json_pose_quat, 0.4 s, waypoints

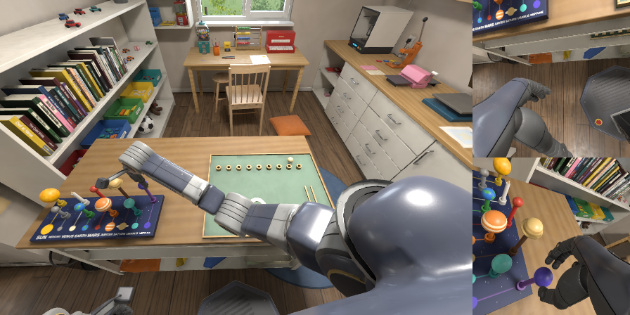R 599 118 173, 0 0 -100, 93 38 0, 38, tips 15 20 125, 24 73 125, 6 73 125, -10 40 65, -22 40 58. L 187 215 135, -52 -9 -85, -84 -14 53, 96, tips 15 12 123, 21 -106 124, 4 -106 125, -13 -107 122, -28 -104 102. Base. Head -26 48. Camera 103 -34 729, 60 -30 -74, -45 -90 0
{"right": {"position": [0.599, 0.118, 0.173], "rotation": [0.003, -0.557, -0.830, -0.001], "gripper": 0.038, "thumb": [0.015, 0.020, 0.125], "index": [0.024, 0.073, 0.125], "middle": [0.006, 0.073, 0.125], "ring": [-0.010, 0.040, 0.065], "little": [-0.022, 0.040, 0.058]}, "left": {"position": [0.187, 0.215, 0.135], "rotation": [0.212, 0.735, -0.619, -0.176], "gripper": 0.096, "thumb": [0.015, 0.012, 0.123], "index": [0.021, -0.106, 0.124], "middle": [0.004, -0.106, 0.125], "ring": [-0.013, -0.107, 0.122], "little": [-0.028, -0.104, 0.102]}, "base": [0.000, 0.000, 0.000], "head": [-0.461, 0.837]}

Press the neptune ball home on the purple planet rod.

{"right": {"position": [0.598, 0.116, 0.183], "rotation": [0.003, -0.557, -0.830, 0.000], "gripper": 0.037, "little": [-0.021, 0.039, 0.060]}, "left": {"position": [0.187, 0.214, 0.135], "rotation": [0.211, 0.736, -0.619, -0.177]}, "head": [-0.460, 0.837]}
